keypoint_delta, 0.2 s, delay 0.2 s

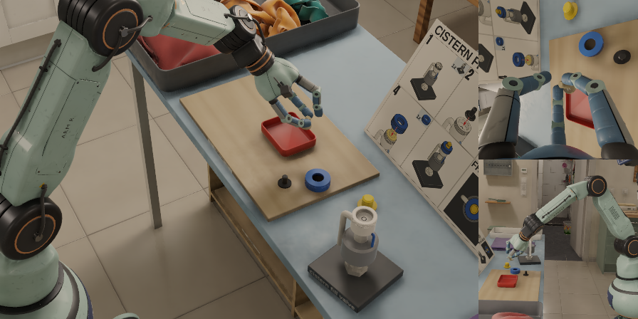R 136 992 1148, 63 76 -14, -75 65 14, 17, tips 0 -21 147, 12 8 148, -12 7 148. Base. Camera 1131, -1 70 72, 100 1 0

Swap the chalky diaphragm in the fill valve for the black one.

R487541550494509522498501517t500500500i497500499m503500498
